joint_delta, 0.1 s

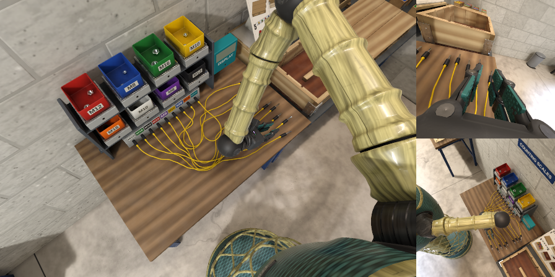R joints 99 31 21 120 78 93 15, 435 -441 88, -22 -87 -45, -97 25 0, 24. Torso joints 773. Camera 306 33 984, 29 -28 -92, -72 -70 -2

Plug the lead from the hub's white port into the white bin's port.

R493524480499489485510500
